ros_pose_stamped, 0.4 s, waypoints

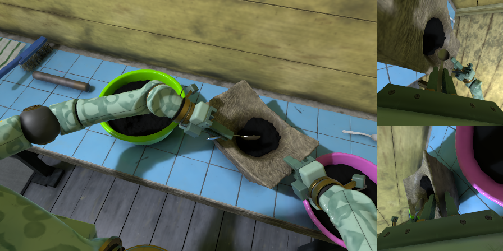R 529 -495 132, 69 34 -64, -41 -54 -74, 23. L 562 -312 166, -3 -88 -48, -17 -47 86, 12. Camera 202 -296 766, 52 13 -85, 23 -97 -1
right_pose: {position: {x: 0.5291, y: -0.4951, z: 0.1317}, orientation: {x: -0.832, y: 0.356, z: -0.275, w: 0.325}}
right_gripper: {position: 0.0234}
left_pose: {position: {x: 0.5620, y: -0.3122, z: 0.1659}, orientation: {x: 0.857, y: -0.083, z: 0.032, w: 0.508}}
left_gripper: {position: 0.0117}

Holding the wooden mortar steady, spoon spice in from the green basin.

right_pose: {position: {x: 0.5304, y: -0.4938, z: 0.1322}, orientation: {x: -0.831, y: 0.356, z: -0.276, w: 0.327}}
right_gripper: {position: 0.0180}
left_pose: {position: {x: 0.5911, y: -0.2489, z: 0.2122}, orientation: {x: 0.855, y: -0.279, z: 0.125, w: 0.419}}
left_gripper: {position: 0.0023}
